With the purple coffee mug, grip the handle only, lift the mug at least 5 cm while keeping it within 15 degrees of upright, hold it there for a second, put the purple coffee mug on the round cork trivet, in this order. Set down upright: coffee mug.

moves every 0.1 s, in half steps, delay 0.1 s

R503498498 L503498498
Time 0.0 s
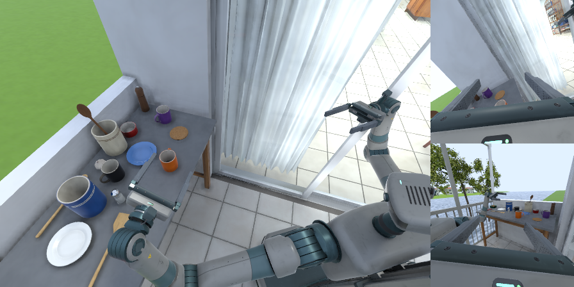C551 R635645397406507468470519593128e731718408 L466643343530508595587539470128e477714263

R503496498 L503496498
R503490498e498494501 L503490498e500492500
R502482499e498486501 L502480499e500482500
R502472499e499474498 L502470499e500472500
R502464499e499466498 L502460499e500464500
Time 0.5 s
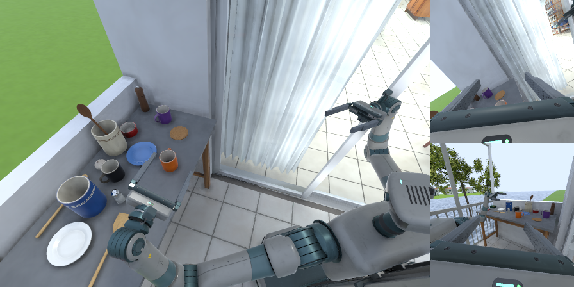C551 R635643397406507468470519593128e731715408 L466641343530508595587539470128e477712263

R503454498e500456500 L503452498e500454500
R503446498e498448501 L503444498e498446501
R503436498e498438504 L503434498e497438499
R503436498e498440504 L503434498e497438499
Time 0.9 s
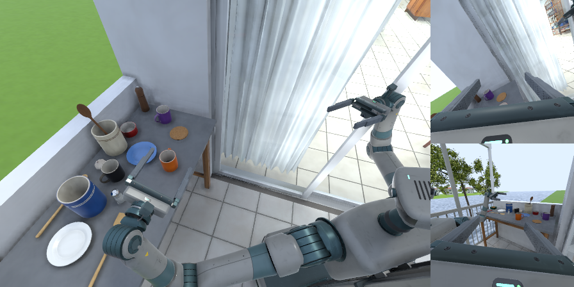C551 R635636397406507468470519593128e731707409 L466633343530508595587539470128e477703263

R503440498e499444503 L503440498e499444498
R503446498e498448501 L502446499e500448500
R502446499e500450500 L502446499e500448500
R502446499e498448501 L502444499e500448500
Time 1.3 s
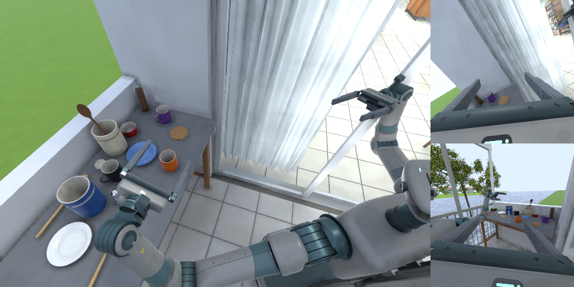C551 R635626397406507468470519593128e731697409 L466623343530508595587539470128e477694263

R503448498e500450500 L503446498e500450500
R503450498e500452500 L503448498e500452500
R503450498e500454500 L503450498e500452500
R502454496e499456498 L503452498e501454502
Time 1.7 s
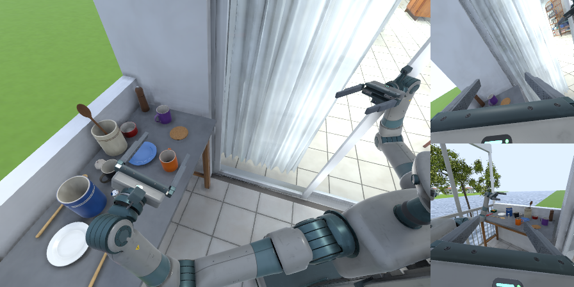C551 R635617397406507468470519593128e731689409 L466615343530508595587539470128e477685263

R502450496e497452499 L503448498e500450500
R503448498e499452498 L503448498e500450500
R503442498e498446501 L503442498e500446500
R503444498e498446501 L502444496e500446500
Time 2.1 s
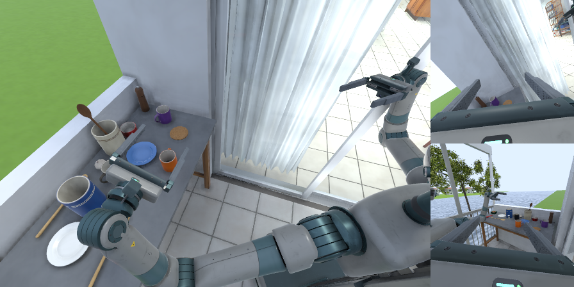C551 R635609397406507468470519593128e731680409 L466606343530508595587539470128e477677263

R503446498e500448500 L503444498e500448500
R502448499e500450500 L503448498e500450500
R502450499e500452500 L503448498e500450500
R503450498e497452499 L503448498e500450500
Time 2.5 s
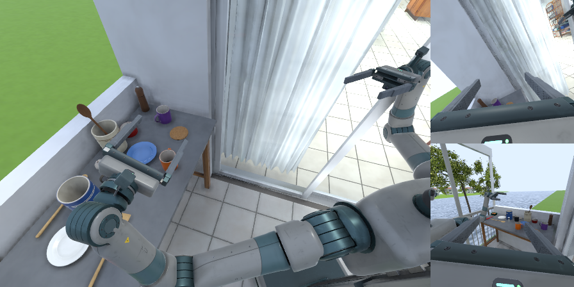C551 R634600397406507468470519593128e731671409 L467597343530508595587539470128e477668263

R503446498e497450499 L502444499e500448500
R503444498e498446501 L503442498e500444500
R503446498e500448500 L503446498e500448500
R503446498e500450500 L503446498e500448500
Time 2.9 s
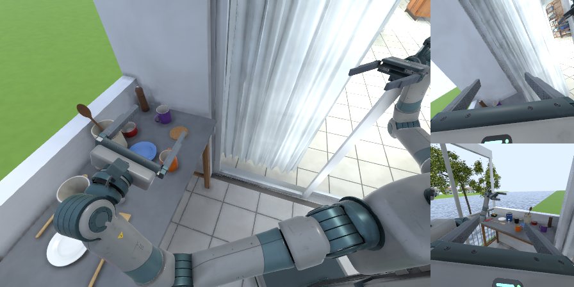C551 R634591397406507468470519593128e731663409 L466589343530508595587539470128e477659263

R503446498e500450500 L503446498e500448500
R503446498e499450498 L503446498e500448500
R503444498e498446501 L503442498e500444500
R503448498e499450498 L503444498e500448500
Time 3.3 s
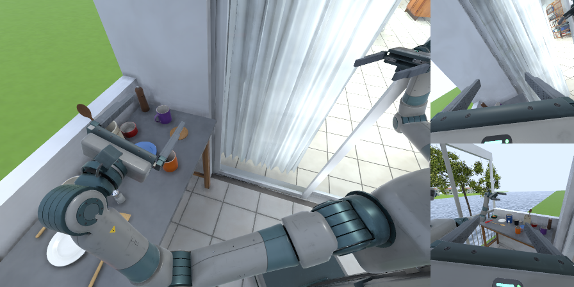C551 R634582397406507468470519593128e731654409 L466580343530508595587539470128e477651263

R503446498e500448500 L503444498e500446500
R503446498e498448501 L503444498e500448500
R503448498e498450501 L503448498e500450500
R503450498e497452499 L502450496e500452500
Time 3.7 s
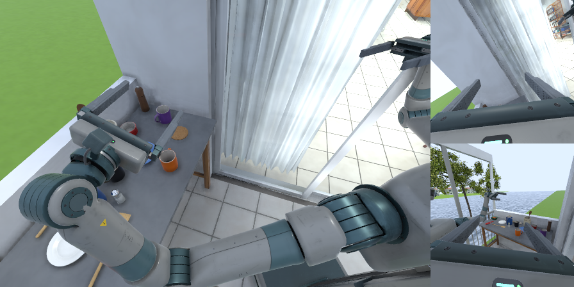C551 R635574397406507468470519593128e731645409 L466571343530508595587539470128e477642263

R503456498e501458497 L502454496e503456501
R503462498e501464495 L503460498e503462501
R503472498e500474496 L503470498e503472501
R503482498e499484498
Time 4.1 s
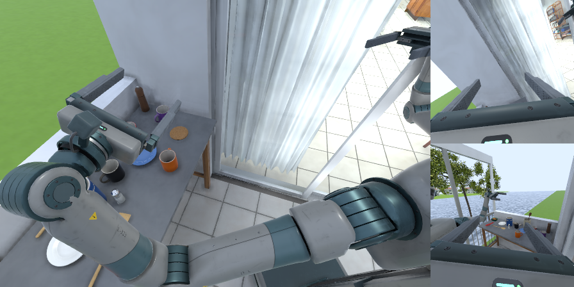C551 R635567397406507468470519593128e731638408 L466564343530508595587539470128e477635263

L503490498
hold
hold
hold
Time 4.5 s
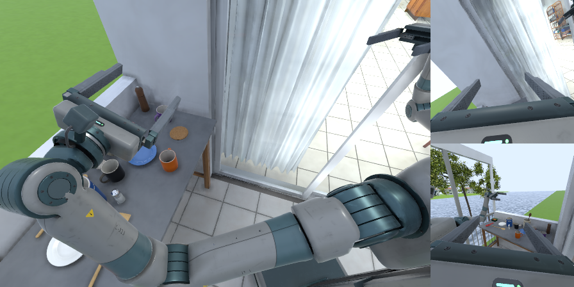C551 R634565397406507468470519593128e731638408 L466563343530508595587539470128e477634263

hold
hold
B500505497
B501515491
B502526485
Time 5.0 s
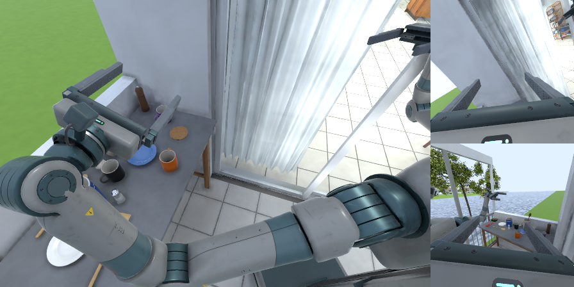C551 R635565396405507469471519594128e730638407 L466562345531508595586539469128e475634265

B502535479
B503544474
B504552469
B504558466
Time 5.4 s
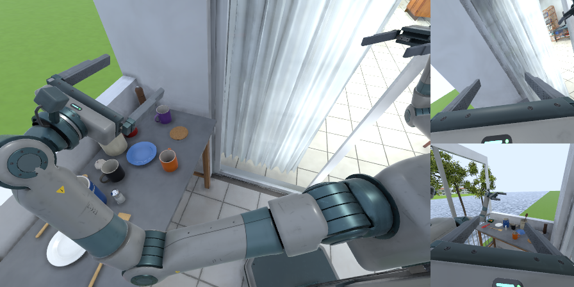C551 R625565394403507476478519596128e722638397 L453562355537508592584539462128e456634274

B504562463
B505564462
B506565461
B505564462
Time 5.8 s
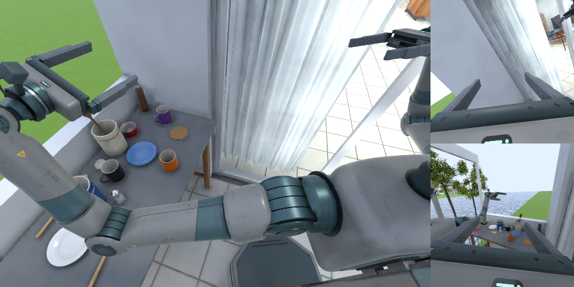C551 R610565391401507487488519597128e707638383 L435563371548508588579539453128e430634291

B505562463
B504557466
B504550470
B503542475
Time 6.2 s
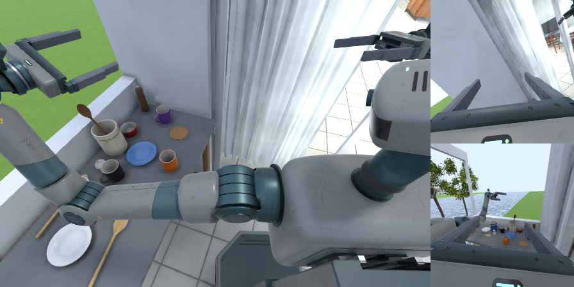C551 R596565390400507497498519598128e693638372 L420563388556508582574539445128e408634309

B502534479
B501524485
B501514492
hold
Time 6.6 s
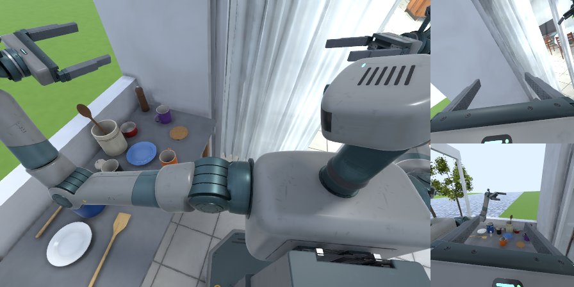C551 R591565390400507502503519598128e686638368 L414563397560508580572539442128e398634317

hold
hold
hold
hold
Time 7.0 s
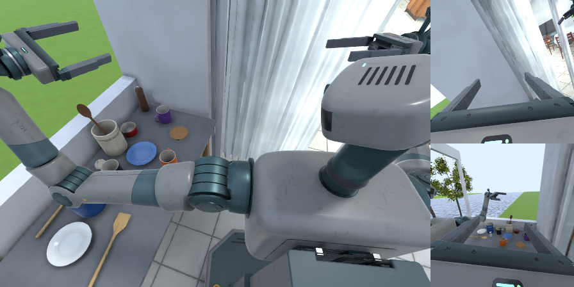C551 R592565390400507502503519598128e686638368 L415562397560508580571539442128e398634318

L500522507496500500500
L504548519492498502500
L506578534486498504500
L504600542481496507500
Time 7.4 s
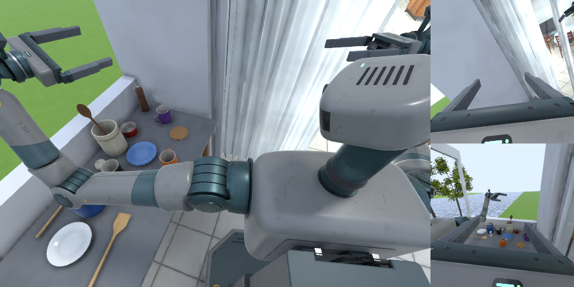C551 R591565390400507501503519598128e686638368 L415569399559512580572537441128e399637317

L502616547476496507500
L502622550475496508500
L500626551472496507500
L503626552472496507495
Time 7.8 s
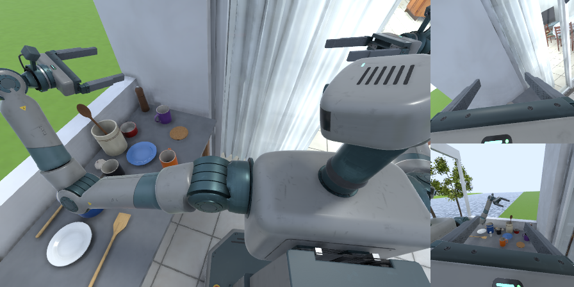C551 R591565390400507502503519598128e686638368 L415589408557525578572532438128e401643316

L503628552472494507500
L503626552473494509488e503512485
L502626550473494509500e501504486
L502626550473496509487
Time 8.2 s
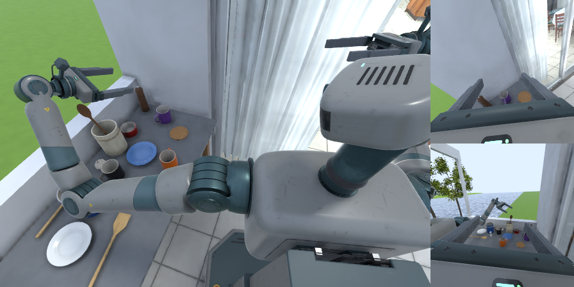C551 R591565390400507502503519598128e686638368 L415611418553540574572524435111e402646313

L501626548472496507500
L502626550473496509487
L502626550473494509500
L499624549475494508488
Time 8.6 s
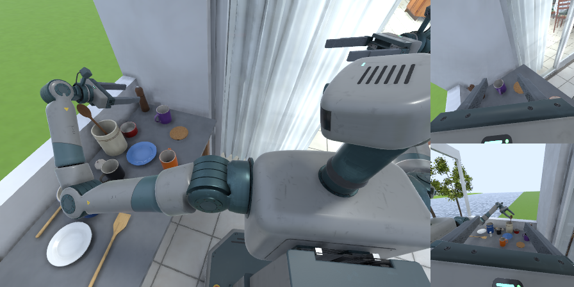C551 R591565390400507502503519598128e686637368 L415633427550554568573517433085e401644313

L501624548475494508500
L499624549475494508487
L501624548473494509500
L501624548473494509487
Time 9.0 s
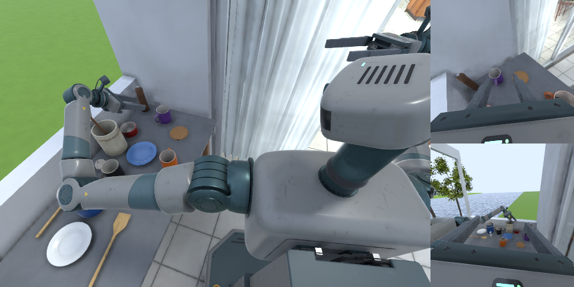C551 R591565390400507502503519598128e686637368 L415655436546566560574509433060e400640317

L501622548475494508500
L498620548475494508500e510492568
L500614547478494506500
L500604544481496507500
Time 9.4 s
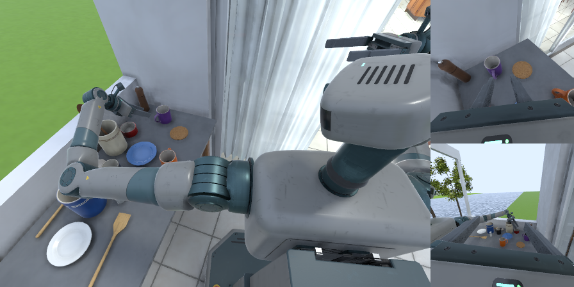C551 R591565390400507502503519598128e686638368 L414676444541576550575502434047e401638327

L504586537
L504564530493498504500
L503538517
hold
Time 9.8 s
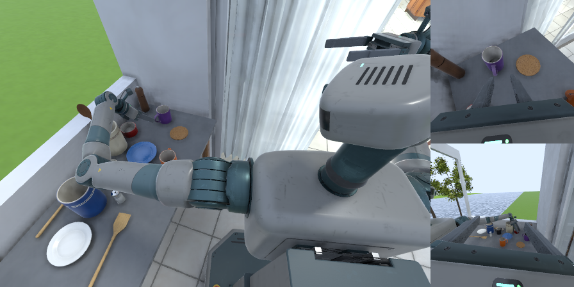C551 R591565390400507502503519598128e686637368 L414688450539580546576499435047e405643336

hold
hold
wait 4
L502494496
hold
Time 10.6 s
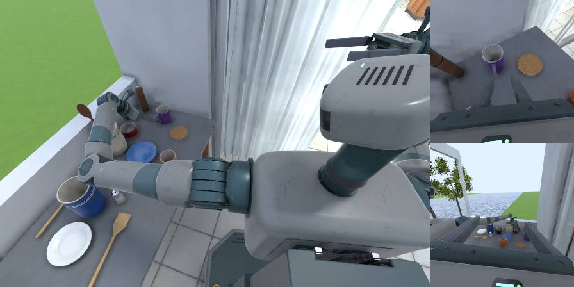C551 R591565390400507502503519598128e686637368 L415689450539580546576500435047e405643336

hold
hold
L503512512
L505530527
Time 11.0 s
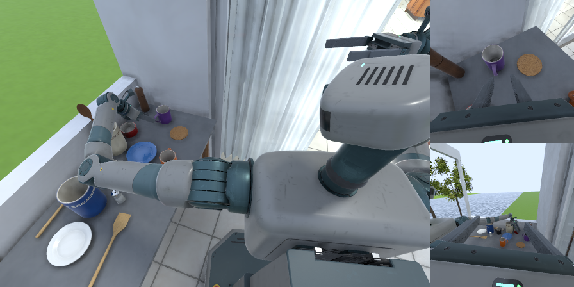C551 R591565390400507502503519598128e686637368 L414689450539580546576500435047e406643336

L508548544500502500500
L511556554
L513556550500502500500
L516552544
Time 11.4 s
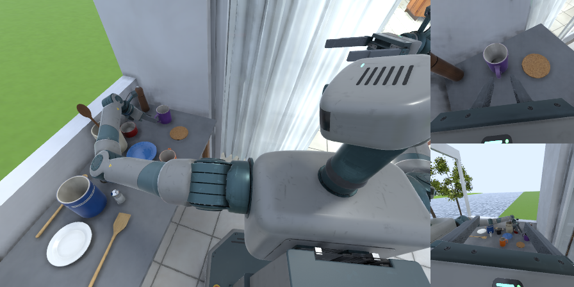C551 R591565390400507502503519598128e686637368 L416698459540580545576499434047e412648346

L516542530
L515532521501500502500
hold
L505506504
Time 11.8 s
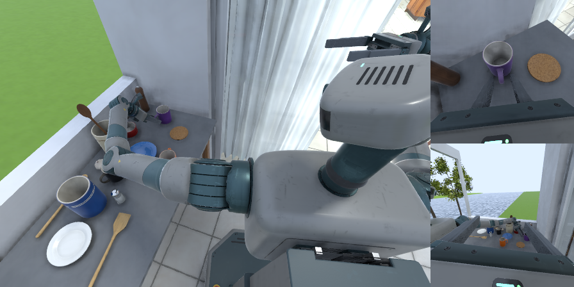C551 R591565390400507502503519598128e686637368 L418705463540580545575499434047e416651351

hold
hold
hold
L502498496500500500460
L502498496500500500460
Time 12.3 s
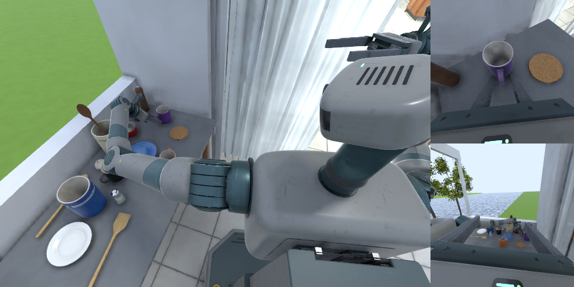C551 R591565390400507502503519598128e686637368 L418705463540580545575500434044e416651351

L501496497502500499471
hold
L502490499
L502478499500500500500
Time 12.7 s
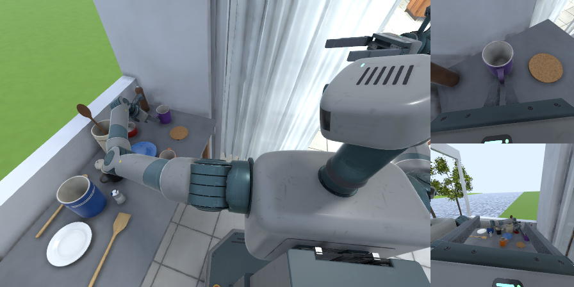C551 R591565390400507502503519598128e686637368 L418705463540580545575500434013e416651351

L502460499
L501442497
L502428496
L502424496
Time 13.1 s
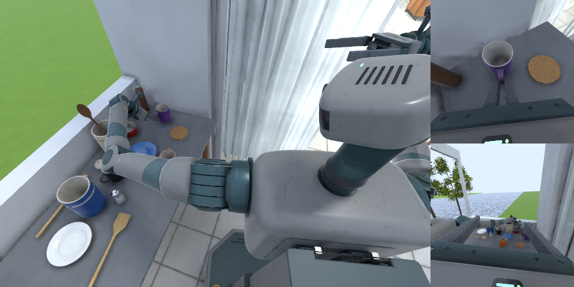C551 R591565390400507501503519598128e686637368 L418699463539580545575500434013e414648351

L502426496e494480506
L501436497
L503454498
L502472499
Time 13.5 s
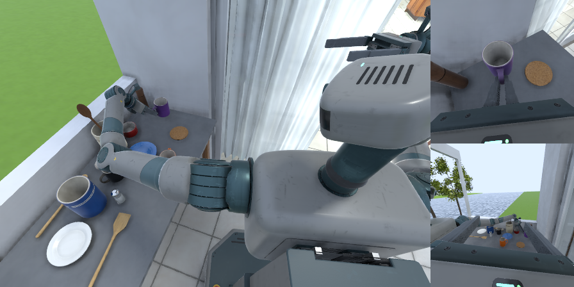C551 R591565390400507501503519598128e686637368 L418688463540580545575500434013e413645351

hold
L501492497
hold
hold
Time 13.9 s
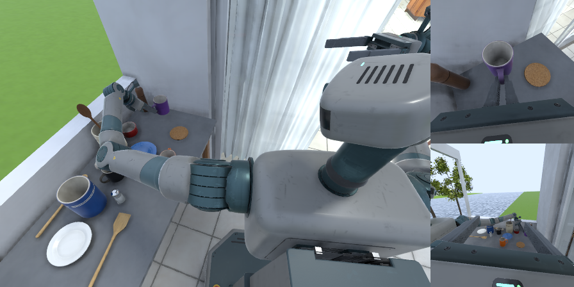C551 R591565390400507502503519598128e686637368 L418687463540580545575500434013e413644351

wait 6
L516496484502496499500
L531498466502490499500
L549498445502484499500
L560498432502480499500
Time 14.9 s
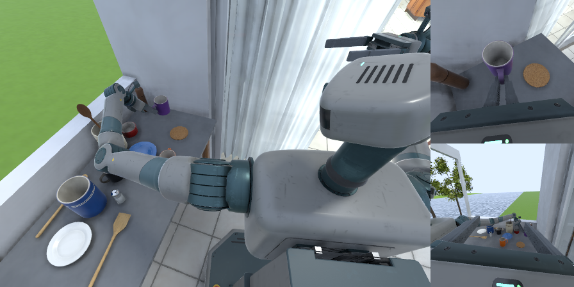C551 R591565390400507501503519598128e686637368 L420687461538580547578500437013e410645344

L572500421501478497500e453476400
L580504411501474497500e453462400
L587506404501472497500e457456404
L593510401501472497500
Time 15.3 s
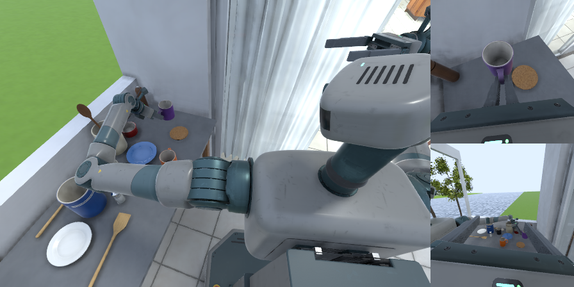C551 R591565390400507501503519598128e686637368 L432688448530580552586501449013e402640326

L584524411501476497500
L570544426501480497500
L547560449501486497500
L527564470
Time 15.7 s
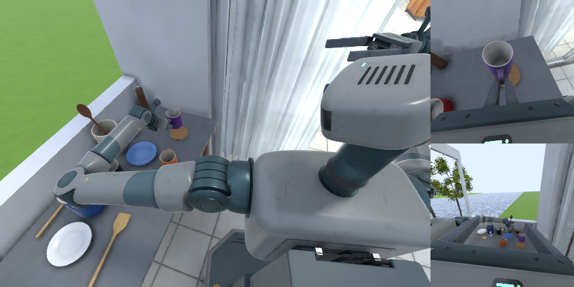C551 R591565390400507501503519598128e686638368 L445693434523580556593500462013e400640316

L512556486
L505542492
L502524496
hold
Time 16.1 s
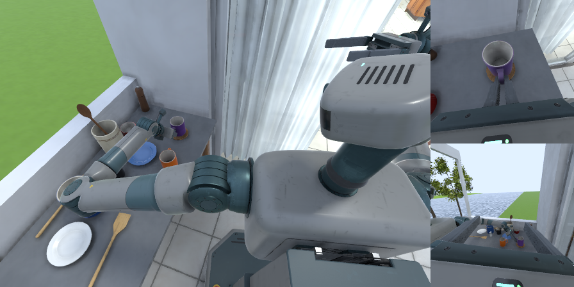C551 R591565390400507501503519598128e686637368 L447703432522580556593500464013e402646314

hold
hold
hold
L501500497500500500540
L501500497498500501540
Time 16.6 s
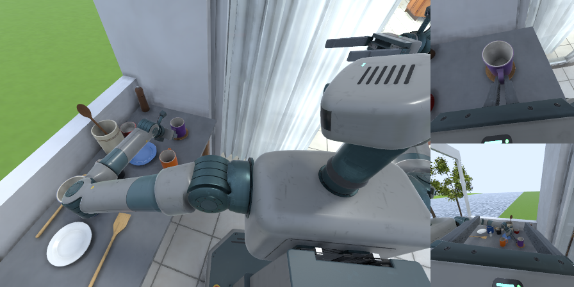C551 R591565390400507502503519598128e686637368 L447704432522579557593500464013e402646314

L501500497498500501540
L502498499500500500511
L501494497
L497480488
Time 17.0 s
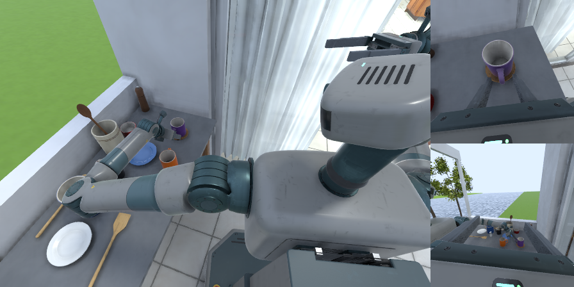C551 R591565390400507502503519598128e686637368 L447704432522580556593500464060e402646314

L491462473
R502498496 L485438458
L481420448
L480408442
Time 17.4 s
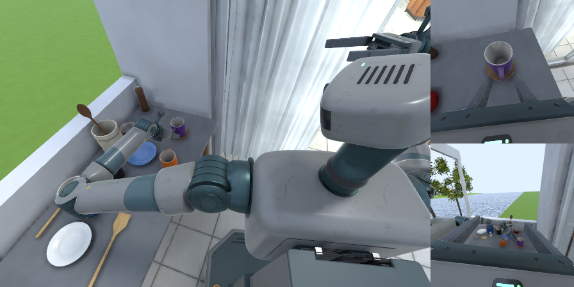C551 R591565390400507501503519598128e686638368 L445697428522579557593500464060e399639309

L482404441
L483412447
L485426458
L491452473
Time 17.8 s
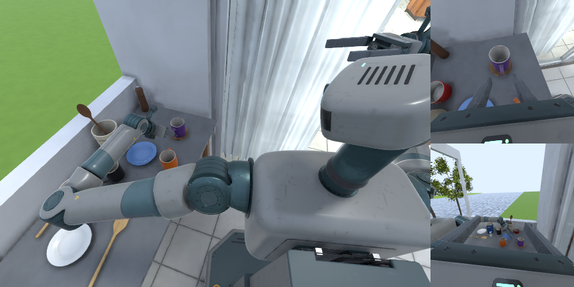C551 R591565390400507501503519598128e686638368 L442683419522579557593500464060e398638300

hold
hold
L501496497
hold
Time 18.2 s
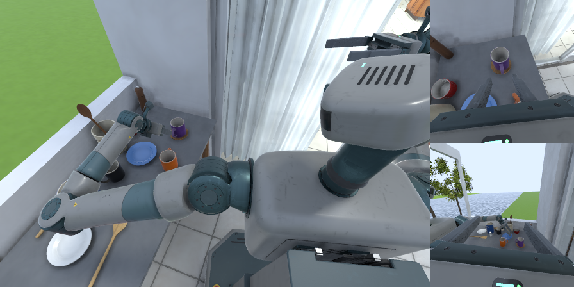C551 R591565390400507502503519598128e686638368 L441678416522580556593500464060e399639299

hold
hold
hold
hold
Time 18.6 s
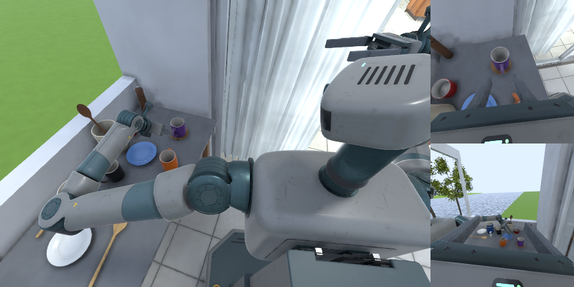C551 R591565390400507501503519598128e686637368 L441678416522580556593500464060e399639299

hold
hold
